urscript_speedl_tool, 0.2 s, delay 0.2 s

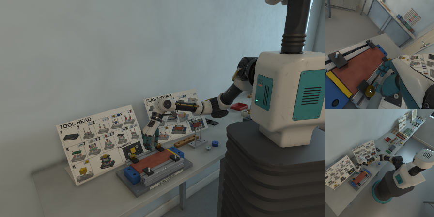R -76 568 969, 0 100 -1, -61 0 -80, 26, tips 17 31 123, 24 73 126, 6 73 125, -10 40 66, -21 39 60. Base. Camera 664, -1 35 94, 100 4 0

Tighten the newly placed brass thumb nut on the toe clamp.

speedl(in_tool([0.040, -0.033, -0.002, 0.00, 0.00, 0.00]), a=5)
rq_move(149)
set_thumb([0.001, -0.019, 0.002])
set_index([0.000, 0.000, 0.000])
set_middle([0.000, 0.000, 0.000])
set_ring([0.000, 0.000, 0.000])
set_little([0.000, 0.000, 0.000])
set_base([0.001, -0.001, 0.00])
